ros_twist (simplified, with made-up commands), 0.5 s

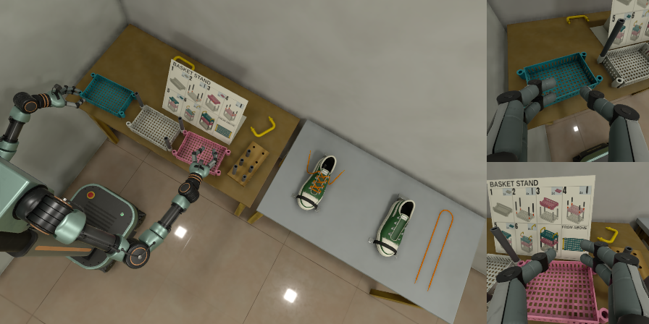R 606 -474 196, 93 19 -32, 20 -98 0, 34, tips 0 -26 145, 12 25 147, -12 26 147. L 519 181 192, 72 -26 -64, -34 -94 0, 34, tips 0 26 145, 12 -25 146, -12 -25 147. Base. Camera 223 -735 1607, 29 6 -96, 50 -86 9

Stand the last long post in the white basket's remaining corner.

right_twist: {linear: {x: -0.020, y: -0.218, z: -0.041}, angular: {x: 0.01, y: -0.01, z: -0.29}}
right_gripper: {position: 0.034}
right_thumb: {thumb_x: 0.000, thumb_y: 0.000, thumb_z: 0.000}
right_index: {index_x: 0.000, index_y: 0.000, index_z: 0.000}
right_middle: {middle_x: 0.000, middle_y: 0.000, middle_z: 0.000}
left_twist: {linear: {x: 0.000, y: 0.000, z: 0.000}, angular: {x: 0.00, y: 0.00, z: 0.00}}
left_gripper: {position: 0.033}
left_thumb: {thumb_x: 0.000, thumb_y: 0.000, thumb_z: 0.000}
left_index: {index_x: 0.000, index_y: 0.000, index_z: 0.000}
left_middle: {middle_x: 0.000, middle_y: 0.000, middle_z: 0.000}
cmd_vel: {linear: {x: 0.000, y: 0.000}, angular: {z: 0.000}}
